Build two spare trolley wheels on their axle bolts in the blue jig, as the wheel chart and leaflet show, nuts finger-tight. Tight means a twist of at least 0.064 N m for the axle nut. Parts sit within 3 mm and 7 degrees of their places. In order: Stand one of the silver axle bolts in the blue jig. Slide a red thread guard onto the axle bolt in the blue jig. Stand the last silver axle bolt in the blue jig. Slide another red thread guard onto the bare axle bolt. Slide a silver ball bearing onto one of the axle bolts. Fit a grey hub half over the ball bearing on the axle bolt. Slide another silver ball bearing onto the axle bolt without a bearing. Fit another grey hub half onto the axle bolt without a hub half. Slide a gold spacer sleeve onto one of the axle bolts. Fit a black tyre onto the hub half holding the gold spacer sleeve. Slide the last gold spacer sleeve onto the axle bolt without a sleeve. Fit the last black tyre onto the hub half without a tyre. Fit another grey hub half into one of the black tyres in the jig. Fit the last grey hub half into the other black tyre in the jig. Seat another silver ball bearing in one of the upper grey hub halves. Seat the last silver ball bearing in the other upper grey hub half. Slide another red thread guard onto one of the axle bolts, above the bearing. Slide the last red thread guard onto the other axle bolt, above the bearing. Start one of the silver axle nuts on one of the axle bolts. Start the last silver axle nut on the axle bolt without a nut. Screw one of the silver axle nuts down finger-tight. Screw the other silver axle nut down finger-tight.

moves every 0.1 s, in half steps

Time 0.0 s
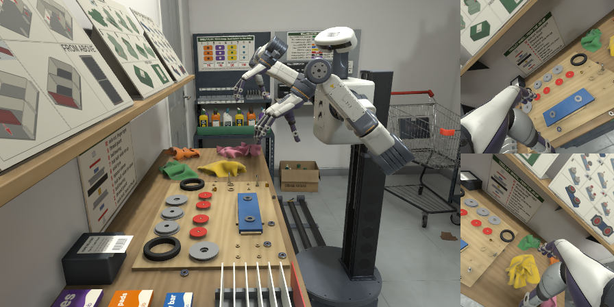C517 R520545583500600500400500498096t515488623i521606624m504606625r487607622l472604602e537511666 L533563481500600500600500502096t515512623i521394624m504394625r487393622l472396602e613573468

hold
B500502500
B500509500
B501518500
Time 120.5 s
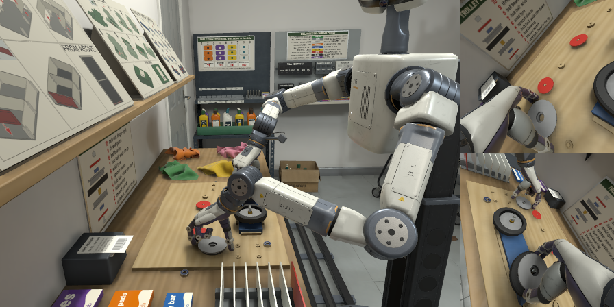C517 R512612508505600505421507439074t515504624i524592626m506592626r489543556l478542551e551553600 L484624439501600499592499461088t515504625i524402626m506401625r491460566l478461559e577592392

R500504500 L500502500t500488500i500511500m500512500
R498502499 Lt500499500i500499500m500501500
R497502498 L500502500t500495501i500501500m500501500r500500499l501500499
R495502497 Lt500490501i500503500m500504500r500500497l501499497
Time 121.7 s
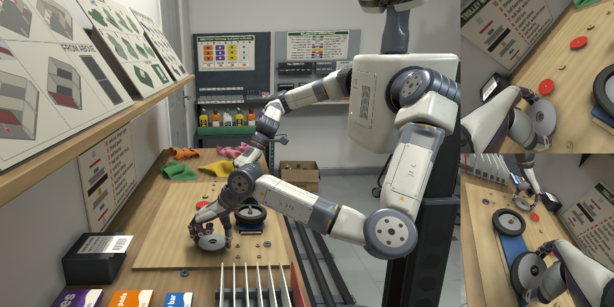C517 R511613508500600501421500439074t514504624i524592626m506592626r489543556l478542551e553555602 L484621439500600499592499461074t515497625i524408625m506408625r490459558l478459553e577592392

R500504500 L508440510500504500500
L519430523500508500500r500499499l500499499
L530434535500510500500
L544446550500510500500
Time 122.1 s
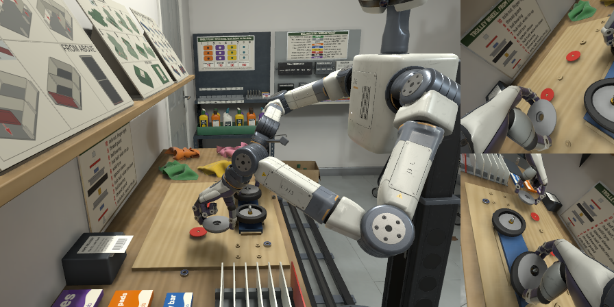C517 R511613508500600501421500439074t515504624i523592626m506592625r489543556l478542551e553555602 L488609444500600499590500456073t515497625i524408625m506408625r490458557l478458552e574589390

L556462562501512498500r499499499
L567478574501512498500
L572490582501512498500
L574498585500510500500
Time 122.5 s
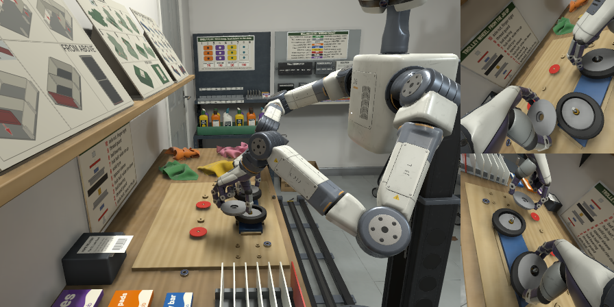C517 R511613508500600501421500439074t515504624i523592626m506592625r489543556l478542551e553555602 L499605456500600500587500451073t515497625i524408625m506408625r489458556l478458551e574592393

L569500580500508500500
L556502562500508500500
L539504543
L520506521
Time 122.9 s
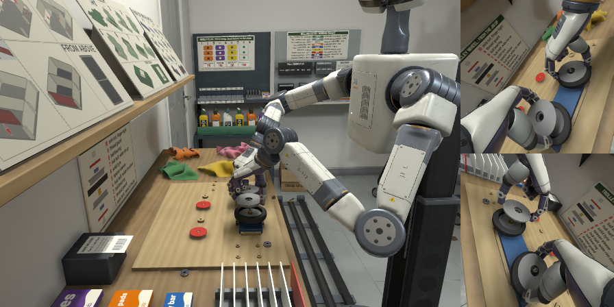C517 R511613508500600501421500439074t515504624i523592626m506592625r489543556l478542551e553555602 L511605469500600500584500446073t515497625i524408625m506408625r489458556l478458551e576595398

L508504510501502498500
hold
hold
L498500499
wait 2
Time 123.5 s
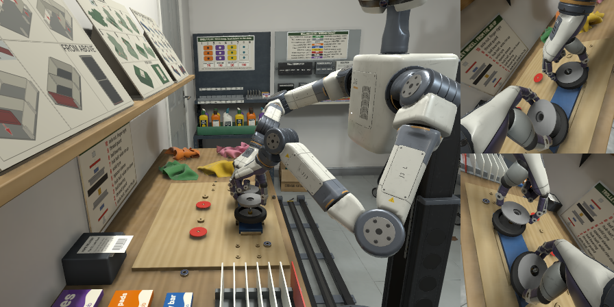C517 R511613508500600501421500439074t515504624i523592626m506592625r489543556l478542551e553555602 L511606470501600500584500446073t515497625i524408625m506408625r489458556l478458551e576596399

hold
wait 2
R500502500500504500500t501509500i500496500m500495500 L498510499497500501500
R500502500500508500500t500503500i500499500m500498500 L498520499496500502500
R500500500t500499500i500501500m500501500 L498526499494500499500
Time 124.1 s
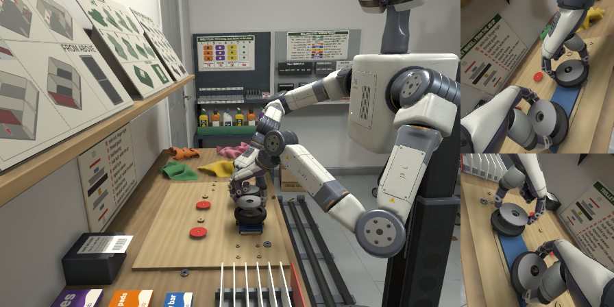C517 R512613508500600501419500442075t515503624i524593625m506593625r489543556l478542551e553555602 L511608469500600498584499446073t515497625i524408625m506408625r489458556l478458551e577596399

R500498500t500497500i500503500m500503500 L500524500494502494500
R499486502t500495500i500505500m500505500 L497516501494500491500
R499474506t500489499i500507500m500511500r500498504l501498503 L499512502494500491500
R499458521t500491500m500508500r500499503l500499503e506468520 L499508502
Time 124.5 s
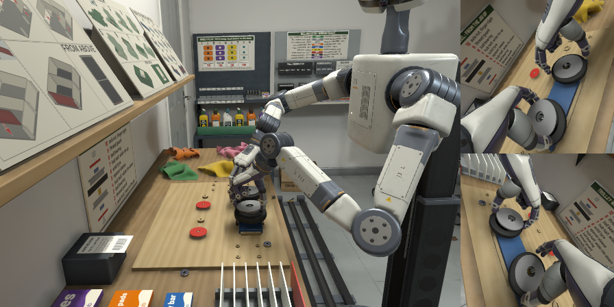C517 R511610508500600501418500442092t515494624i524600625m506601625r490542558l478541553e553555602 L511611469505600494584493445073t515497625i524408625m506408625r489458556l478458551e575596400

R501450540500498500500i500503500m500504500r500498507l501498505 L500508500
R499454570498496499500r500499504l500499503 Li498505500r500499499
R499466589498494499500i500501500r500500504 L502504501
R498478588r500500502l500500502
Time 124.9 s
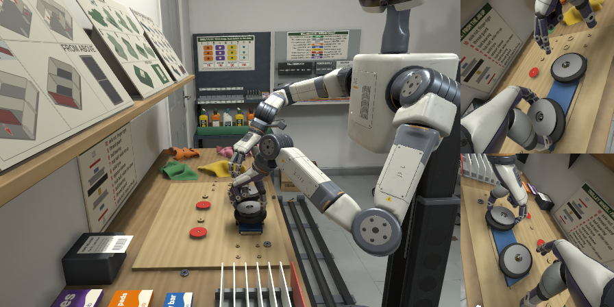C517 R511602519500600500420500440096t515491624i524602625m506603625r490541563l478539556e560546612 L511612469505600494583492445073t515497625i523408625m506408625r490457556l478458551e575596400

R499486570r500500502 L498502503
R499492539501498498500r500500502l501500502 L494502501
R500496516
Rr500499501l501500501 L497500501502500504500
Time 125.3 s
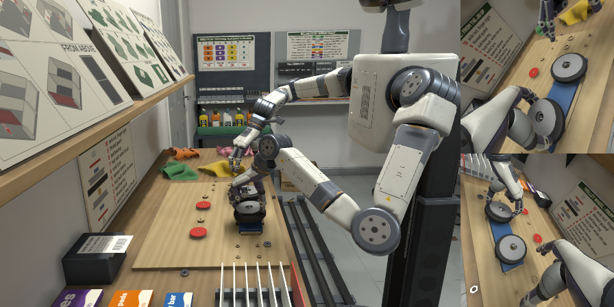C517 R511600529500600500421500439096t515491624i524602625m506603625r490541565l479539559e568542618 L510613470505600494583492445074t515497625i523408625m506408625r490457556l478458551e575596400

Rl500500501 L500500500505500508500
L503502499506500509500
R502500501 L505502496505500508500
hold
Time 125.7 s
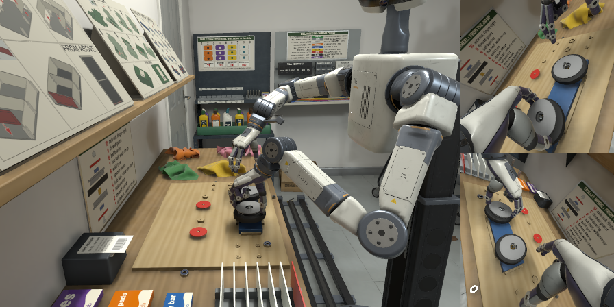C517 R511600529500600500421500439096t515491624i524602625m506603625r490540566l478539559e568542618 L511613470500600497584499445074t515497625i523408625m506408625r490457556l478458551e578596399

L504502498501500503500
L503504499
L500504500t499489500i500505501
L500504500
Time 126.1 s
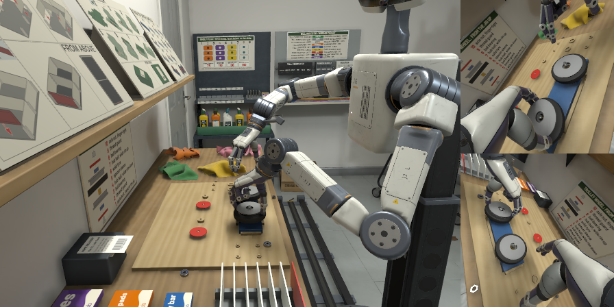C517 R512600529500600500421500439096t515491624i524602625m506603625r490540566l478539559e568542618 L511613469499600497584500445074t515497625i523408625m506408625r490457556l478458551e579597398

hold
hold
hold
L500504500501496498500t500494500i500503500m500503500
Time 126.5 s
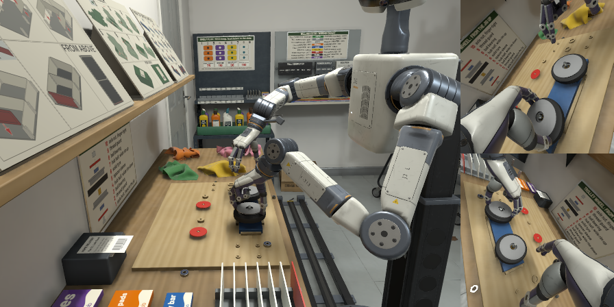C517 R511600529500600500421500439096t515491624i524602625m506603625r490540566l478539559e568542618 L511613469499600498584500445074t514497624i523408626m506408625r490457556l478458551e579597398

L500504500501492498500t501500500i499500500m500500501
L500502500t500502500i500498500m500498500
R499500497 L500498500t500504500i500496500m500495500
R498500487 L498490499t500511500i500490500m500489500r500501502l500500502
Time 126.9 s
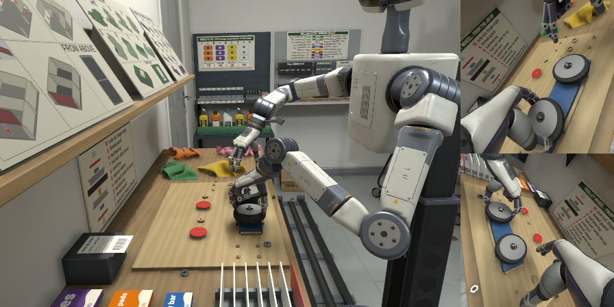C517 R512600529500600500421500439096t515491624i524602625m506603625r490540566l478539559e568542618 L511613470499600498586499448078t514499624i523405626m506406625r490457556l478458551e580597399

R501502472 L498478496t501512499i500493500m500488500r501503503l500500503
R506502445 L490464489500496500500t501507500m500494500r500502506l501502505
R510504419500498500500e441520455 L480460476500492500500t501501500m500500499r500501504l500501503
R512504397 L459466452500484500500i501498499l501502504
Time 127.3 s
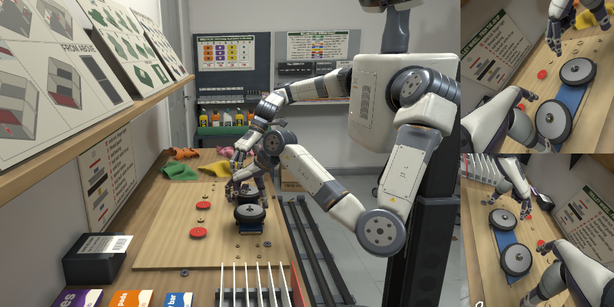C517 R513601517500600500421500439096t515491624i524602625m506603625r490540566l478539559e561546612 L509606467499600498587500451095t515509624i523401626m506397625r490460561l478460556e577596399

R511506382500496500500 L443480428500480500500m500501500r500500502
R512506376 L431492413500478500500r500500502l501501503
R512504374500496500500e424534397 L427498408502478501500r500500502
R512504376e432530393 L425500407502478501500r500500502
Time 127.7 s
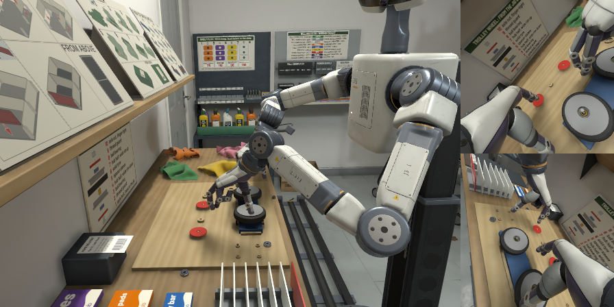C517 R515602494501600500423501437096t515491624i524602625m506603625r490540566l478539559e546552595 L496605450500600499593500464094t515509624i524402627m506398625r490460564l479461559e575592394

R514504375499496502500e440526388 L425500407500476500500r500500502
R515506376e449524384 L425498407500476500500r500500502
R514506375e457520380 L425498407500476500500
R514506377500498500500e465518380 L427500408499478502500
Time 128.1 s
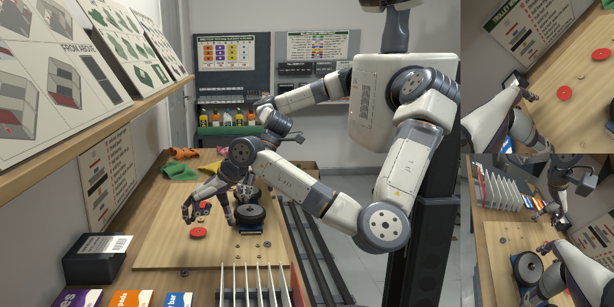C517 R517603470500600500423500436096t515491624i524602625m506603625r490540566l478539559e535557572 L481605432501600499598499479094t515509624i524402627m506398625r490460566l479461560e572588391

R513506379500496500500e475516379 L431506413499478502500
R514510382e484514385 L438518422501478503500
R511518390498496499500e495514394 L447532433502478501500
R509536412e504520418 L462548451500478500500
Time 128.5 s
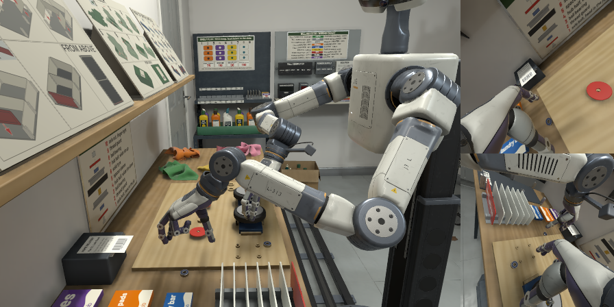C517 R520606448501600500425501434096t515491624i524602625m506603625r490540566l478539559e532559550 L470609418501600500600499494094t515509624i524402627m506398625r490460566l479461560e568585390

R507552439499498502500 L473560467500480500500
R504558467499498502500 L484560483499486502500
R502550485 L493550493499492502500
R500534496 L498530499
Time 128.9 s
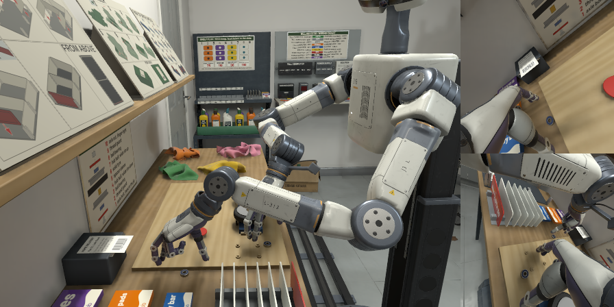C517 R521616441501600500426501433096t515491624i524602625m506603625r490540566l478539559e534564542 L467619414501600500600499502094t515509624i524402627m506398625r490460566l479461560e568587392

R501516498 L500516500500498500500
L500504500
hold
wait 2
Li499495499m500507500
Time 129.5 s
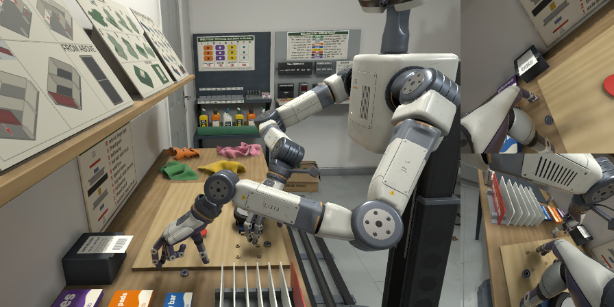C517 R521617441501600500426500433096t515491624i524602625m506603625r490540566l478539559e534566541 L467620414501600500600499503094t515509624i524402627m506398625r490460566l479461560e569588393

Lt500501500i496494498m499525494
Lt500502499i494494497m499548475
Lt500503499i493496498m500548455
hold
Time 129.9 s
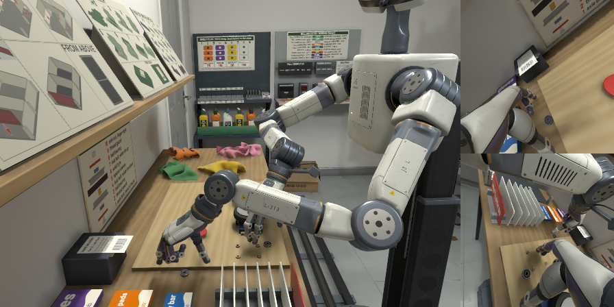C517 R521617441501600500426500433096t515491624i524602625m506603625r490540566l478539559e534566541 L467620414501600500600499503075t515511623i517395624m505447599r490460566l479461560e569588393

hold
Lm501502493
R500502500 Lm501501494
hold
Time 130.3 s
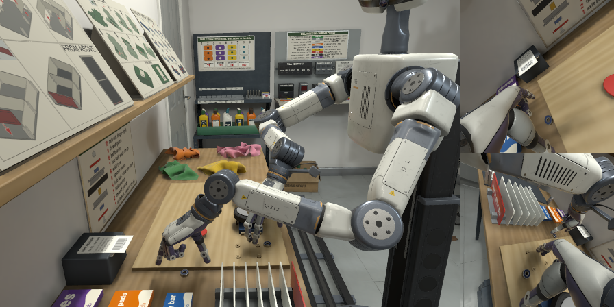C517 R521617441501600500426500433096t515491624i524602625m506603625r490540566l478539559e534566541 L467620414501600500600499503072t515512623i515394624m506457577r490460566l479461560e569588393

hold
Ri499500500m500497500
Rt500499500i497501500m499481497
Rt500498500i494502499m499455482
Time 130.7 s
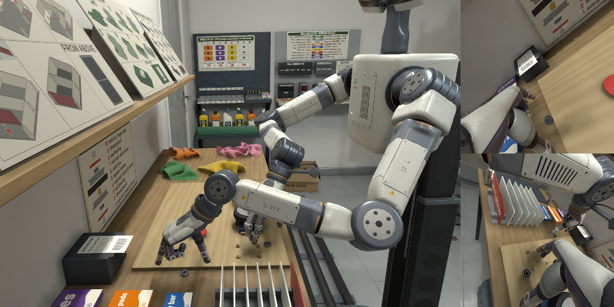C517 R521617441501600500426500433091t515490624i522603625m505589623r490540566l478539559e534566541 L467620414501600500600499503071t515512623i515394624m506457574r490460566l479461560e569588393

Rt500497499i493503498m500448459
Rm501465456
Rm501487470
Ri499503499
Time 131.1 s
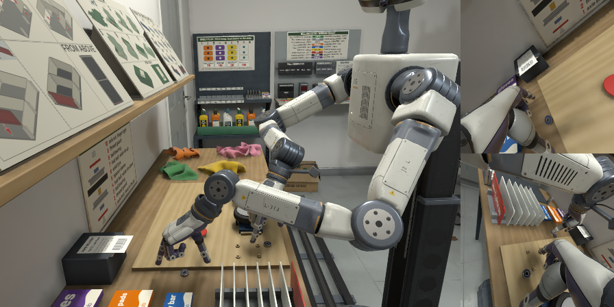C517 R521617441501600500426500433070t515488623i516602625m506544576r490540566l478539559e534566541 L467620414501600500600499503071t515512623i515394624m506457574r490460566l479461560e569588393

hold
Rm500500499
hold
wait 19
R500504500t501515501i500490501 L500504500t500485501i500516501
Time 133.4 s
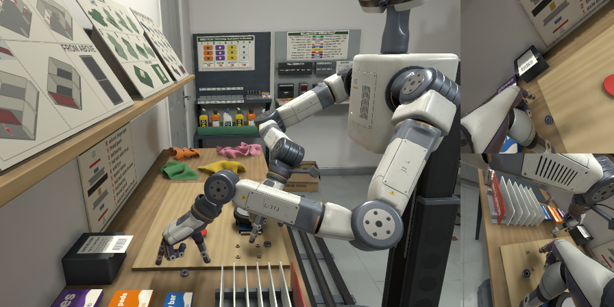C517 R521617441501600500426500433071t515488623i515605624m506544575r490540566l478539559e534566541 L467620414501600500600499503070t515511623i515395624m506457574r490460566l479461560e569588393

R500510500t501516500i500489501 L502510501t500484500i500518499
R499514502t500514497i500487499 L502514501t500486497i500515495
R499514502t500510492i500487489 L502514501t500491492i501513483
R499514502t500512485i500485483 L500514500t501488484i501511485
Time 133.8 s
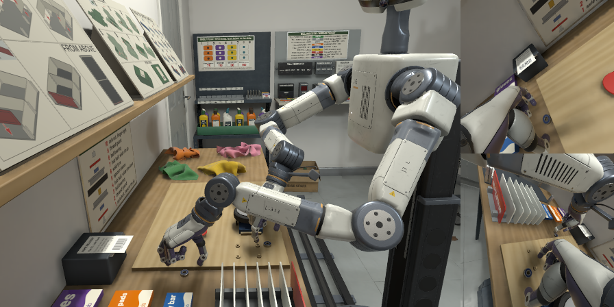C517 R521619441501600500426500433040t516509618i515584618m506544575r490540566l478539559e535567542 L467623415501600500600499503038t516492619i516420613m506457574r490460566l479461560e569588393

R502516501t501510486i501489485 L500516500t501489486i501509490
R502516501t501511491i501490493 L500516500t500489491i500503498
R500514500t500504496i500498498m500500499 L502514501t500497497i501505500
R500514500t500506498i500496499m500500497r500500498l501500498 L502512501t500496499i500501500
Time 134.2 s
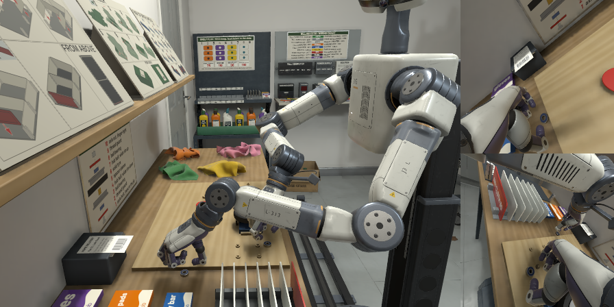C517 R521622441501600500426500433024t516520607i516573608m506544574r490540566l478539559e536568542 L467625415501600500600499503024t516480607i516426608m506457574r490460566l479461560e570589394

R500514500502500501500t500499500i500499500m501500500r501500500l501500500 L500514500t500499499i500502499m500500499r500500499l500500499
R500520500t500501500i500496500m500500499r500500499l501500500 L500520500t500497500i500502500m500499500r500499500l501500500
R500524500t500501500i500499500m500500502r500500501l500500501 L500526500t500501500i500502500r500500499l501500500
R500528500t500501500i500498500m500500501e506508499 L502528501t500498499i500504499m500500498r500500498l500500499
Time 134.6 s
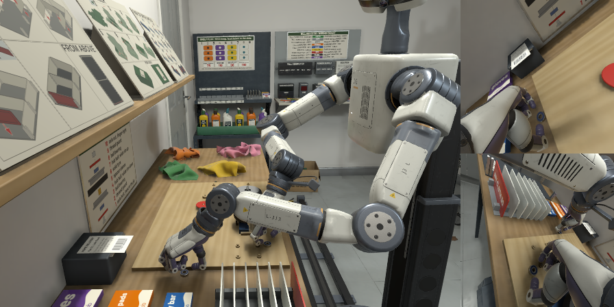C517 R521626441500600501426500433021t516521606i517571607m506544573r490540565l479539559e537570541 L467629415501600500600499503021t516479606i517429608m506456574r490459566l479461559e571590394

R500526500t501504500i501496500m500500501e506506499 L500526500t500499500i500501500m499500500r500500501l499500500
R500518500t501509500i501494500e503504499 L500518500t500496499i500503499m500500499r500500499l500500499
R500510500t500503499i500498499m500500499 L500510500t501491501i500504501m500500501r500500501l500500501
Rt500501500i500496501m500500501 Lt501490501m500500501
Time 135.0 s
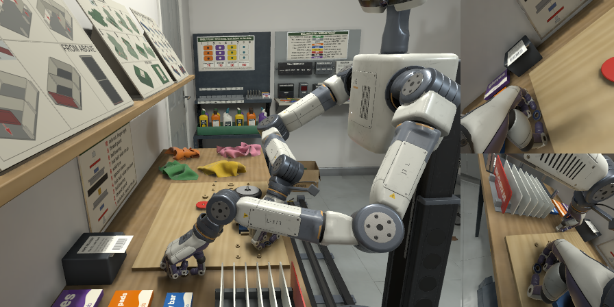C517 R521630441500600500426500433013t517527606i517566607m506544574r490540566l479539559e537571541 L467633415501600500600499503012t517472606i517433607m506456573r490460565l479461559e571591395

Rt500505500i500496501m500500501 L500500500i500504501r500500501
Rt501502501 Lt501501499i501505500
Rt501503500i501496500 Lt500505499i500502499
Rt500498499i500499499m500500499 Lt500502498i501503498m500500499r500500499l501500499
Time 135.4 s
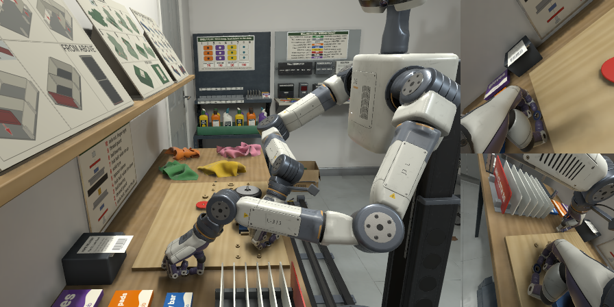C517 R521629441500600500426500433009t518530607i518563608m506543575r490540566l479539559e537571541 L467633415501600500600499503011t517472606i518436607m506457574r490460566l478461560e571591395

Rt500501498i501497498m500500498r500500499l500500499 Lt500497498i501503498m500500497r500500497l501500497
Rt500504498i501495498m500500497r500500497l500500497 Lt500494498i501506498
Rt501505498i501495498m500500497l501500497 Lm500500497r500500497l501500497
R500500500t500506498i500495498m500500497r500500497 Li500506499m500500497r500500497l501499497
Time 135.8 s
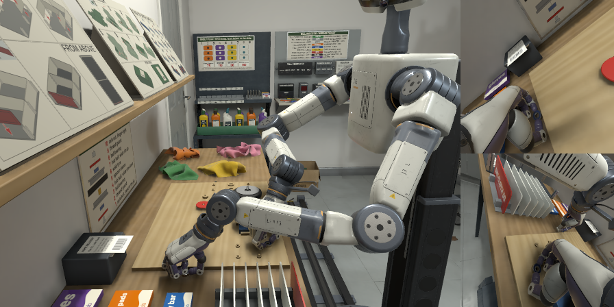C517 R521630441500600500426500433007t518531605i518562607m506543571r490540563l479539556e537571541 L467633415501600500600499503008t517470606i518438607m506456570r490460562l479461556e571591395

R500498500i500494498m500500497r500500497l501501498 L500498500m500500497
R500488500i501494498m500500497l501501498 L500488500t500499500i500504499m500500497r500500497l500500498
R499474502t500505498m500500497r500500497l500500498 L500476500i500503499m500500497r500499498l500499498
R499450506i501493497m500500497l500500498 L499454502500504500500m500499498
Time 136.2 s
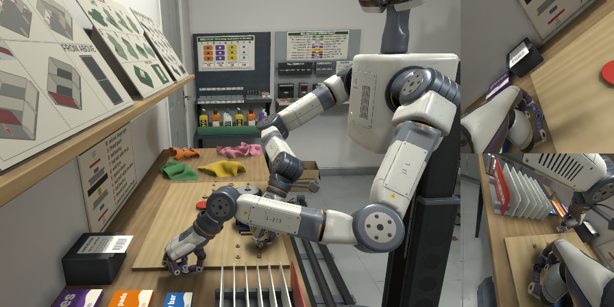C517 R521626442500600500426500433007t518531606i518562608m506544567r490540560l479540554e537570541 L467630415501600500600499503007t518470606i518438608m506456566r491459559l479460553e571590395

R499434513m500500497r500501497l500500498 L504436505500508500500t500498499i501504499r499498499l500499500
R497424528e478462531 L511422513500514500500r499499500
R491428546m500501497l500501498e481460547 L519422523500520500500
R488442565500500500500e485464566 L527432536500524500500
